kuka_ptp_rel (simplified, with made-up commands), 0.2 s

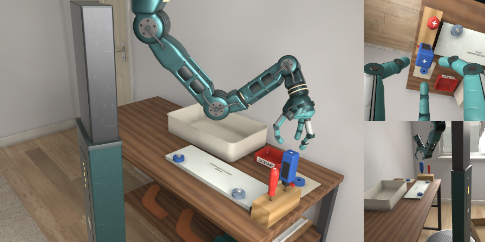R joints 35 37 96 -32 -104 -140, 482 -327 1052, 0 0 -100, 0 100 0, 62, tips 0 -40 153, 34 20 152, -34 20 152. Torso joints 759. Base. Camera -271 -1046 1548, 39 83 -41, 90 -43 1

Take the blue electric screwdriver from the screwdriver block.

PTP_REL {A1 -0.62, A2 0.01, A3 -4.66, A4 -3.84, A5 -0.74, A6 9.19}
GRIP(62.7)
